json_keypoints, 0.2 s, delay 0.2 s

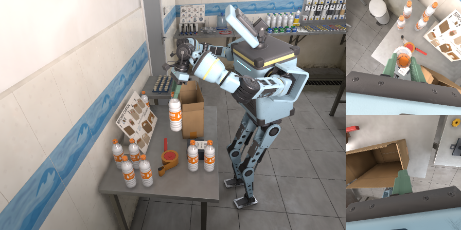R 402 -331 375, 2 17 -98, -9 -98 -17, 0. L 599 244 527, 32 4 -95, 10 -100 -1, 31. Base. Camera 771 1174 1044, -14 -82 -56, -98 21 -7
{"right": {"points": [399.5, -352.2, 493.1, 403.0, -321.6, 376.7, 401.1, -341.2, 373.2]}, "left": {"points": [560.0, 239.4, 640.3, 601.0, 219.2, 526.5, 596.0, 269.5, 527.0]}, "base": [0.0, 0.0, 0.000]}

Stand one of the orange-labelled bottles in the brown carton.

{"right": {"points": [399.2, -352.4, 492.5, 402.6, -321.5, 376.2, 400.7, -341.6, 372.6]}, "left": {"points": [516.6, 157.8, 661.1, 556.1, 139.4, 547.4, 555.0, 180.1, 547.7]}, "base": [-0.1, 0.1, 0.000]}
